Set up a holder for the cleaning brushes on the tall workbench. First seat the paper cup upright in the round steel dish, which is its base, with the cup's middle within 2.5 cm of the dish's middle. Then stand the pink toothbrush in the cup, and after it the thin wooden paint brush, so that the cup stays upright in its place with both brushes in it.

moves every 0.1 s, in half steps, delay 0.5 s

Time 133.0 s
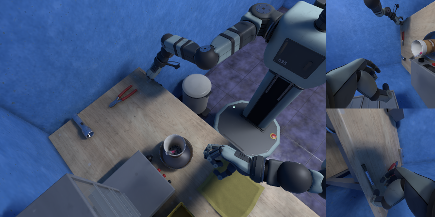C562 R467720413475593527434504425012t514522591i514557592m506537562r492533555e531644378 L521644276424561477549529418021t513484591i513437592m506463562r492466555e619604300

hold
R504502502496500502500t500504499i500496500
R504504502494500504500t500506499i500495500
hold
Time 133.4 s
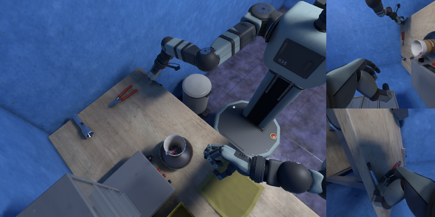C562 R468723413476593529435506425012t514522591i514557592m506537562r492533555e532646378 L521644276424561477549529418021t513484591i513437592m506463562r492466555e619604300

Rt500503500i500495500
hold
Ri500496500
Rt500501500i500496501
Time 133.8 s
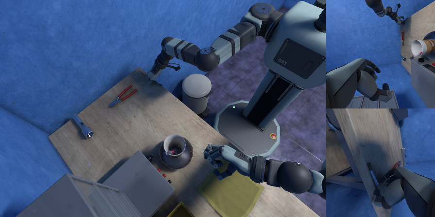C562 R468723413475593529434506425012t514523591i514557591m506537562r492533555e532646378 L521644276424561477549529418021t513484591i513437592m506463562r492466555e619604300

Rt500502500i500496501
Rt500503500i500496501
Rt500504500i500496501
Rt500504500i500496500
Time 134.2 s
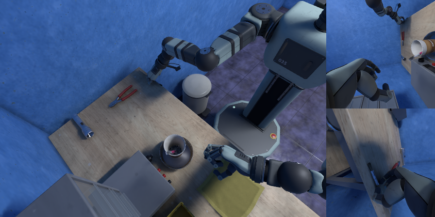C562 R468723413474593527434504425003t514528590i515551591m506537562r492533555e531646378 L521644276424561477549529418021t513484591i513437592m506463562r492466555e619604300

Rt500500499i500499500
Rt501503498i501497498m499500499r500501499
Rt501504497i501496497m500500497r500500497
hold
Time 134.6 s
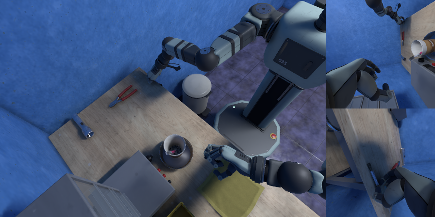C562 R468723413474593527434504425000t514530591i515547591m506537562r492533555e531646378 L521644276424561477549529418021t513484591i513437592m506463562r492466555e619604300

Rt501505498m500500497r500500498
R502498504500500502500m500500497r500500498
R502494502498500502500r500500498
R504482500496500500500
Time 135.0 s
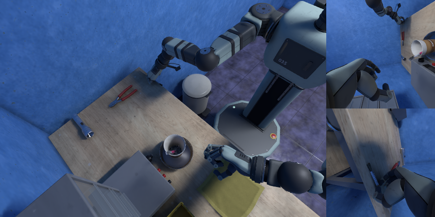C562 R468723413474593527434504425000t514530590i516546591m505537562r492534555e531646378 L521644276424561477549529418021t513484591i513437592m506463562r492466555e619604300

R504466496494502496500t500503498i500497499m500500498r500500498
R504444486490504490500t500502499i500498500m500500498r500501499
R508428476486506484500m500500499
R509416464484508478500m500500501e498404518
